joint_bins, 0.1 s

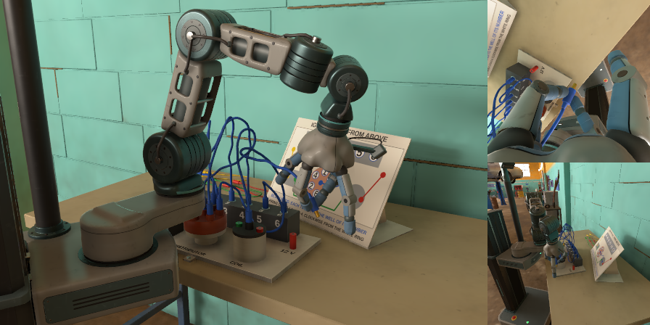R joints -22 79 13 101 -32 80 140, 428 -146 193, -6 27 -96, -97 -24 -1, 9, tips 0 -14 155, 98 0 155, 0 14 157, -98 0 156. Torso joints 575. Base. Camera -78 -905 529, 41 87 -27, 90 -43 -2

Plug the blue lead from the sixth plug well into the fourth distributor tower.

118 139 117 140 148 124 103 0 128 128 128 128 128 128 128 128 128 128 128 128 128 128 128 128
